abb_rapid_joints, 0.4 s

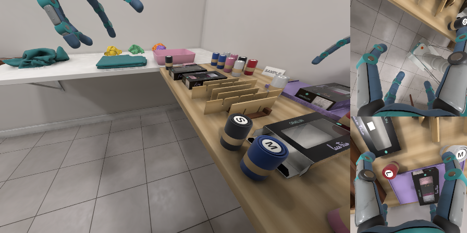R joints 93 84 -98 102 103 -74 74, 449 -414 137, 0 -1 -100, 75 -66 0, 126, tips 0 -83 117, 83 0 117, 0 84 117, -83 0 117. L joints 93 65 -77 112 -73 72 -25, 431 167 199, 3 -26 -96, -1 -97 26, 106, tips 0 98 106, 63 0 123, 0 -21 123, -63 0 123. Torso joints 410. Base. Camera 163 3 214, 78 3 -62, 4 -100 0
T_ROB_R: MoveAbsJ [93.2,84.1,-98.2,102.1,103.2,-73.6,74.5], vmax, fine, tool0;
T_ROB_R: g_MoveTo 126.1;
T_ROB_R: Set_thumb [0.0,-82.9,116.7];
T_ROB_R: Set_index [82.9,0.0,116.7];
T_ROB_R: Set_middle [0.0,83.7,116.5];
T_ROB_R: Set_ring [-83.1,0.0,116.6];
T_ROB_L: MoveAbsJ [92.5,65.0,-77.2,112.2,-72.9,71.8,-25.2], vmax, fine, tool0;
T_ROB_L: g_MoveTo 106.2;
T_ROB_L: Set_thumb [0.0,98.4,105.7];
T_ROB_L: Set_index [62.9,0.0,123.2];
T_ROB_L: Set_middle [0.0,-21.2,123.0];
T_ROB_L: Set_ring [-62.8,0.0,123.4];
Set_torso [410.3];
Set_base [0.0,0.0,0.0];

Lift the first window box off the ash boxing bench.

T_ROB_R: MoveAbsJ [93.1,84.8,-97.9,110.7,100.4,-72.1,50.9], vmax, fine, tool0;
T_ROB_R: Set_thumb [0.0,-83.2,116.3];
T_ROB_R: Set_index [83.7,0.0,116.8];
T_ROB_R: Set_middle [0.0,83.5,116.6];
T_ROB_R: Set_ring [-83.1,0.0,116.5];
T_ROB_L: g_MoveTo 106.3;
T_ROB_L: Set_index [62.3,0.0,123.0];
T_ROB_L: Set_middle [0.0,-21.2,122.9];
T_ROB_L: Set_ring [-62.2,0.0,123.2];
